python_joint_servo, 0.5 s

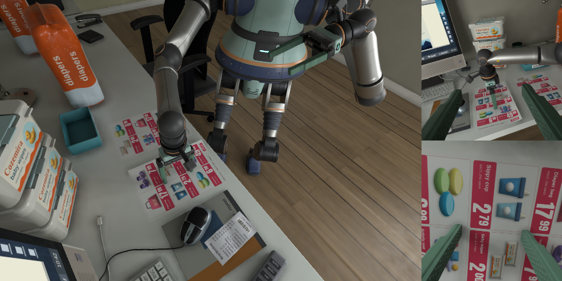R joints 65 18 -56 47 -125 92 -19, 586 -214 13, 0 0 -100, 65 -76 0, 80. L joints 40 30 -20 141 -119 75 11, 394 28 332, 52 -80 -29, -85 -53 -7, 80. Torso joints 275. Camera 944 -69 645, -63 -8 -77, -18 98 4
right.servo_j([1.141, 0.309, -0.970, 0.828, -2.176, 1.600, -0.329])
right.gripper.move(0.080)
left.servo_j([0.705, 0.522, -0.350, 2.466, -2.079, 1.302, 0.189])
left.gripper.move(0.080)
torso.move(0.275)

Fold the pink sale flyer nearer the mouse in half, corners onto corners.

right.servo_j([1.144, 0.299, -0.975, 0.810, -2.180, 1.598, -0.333])
right.gripper.move(0.074)
left.servo_j([0.705, 0.522, -0.350, 2.465, -2.079, 1.302, 0.189])
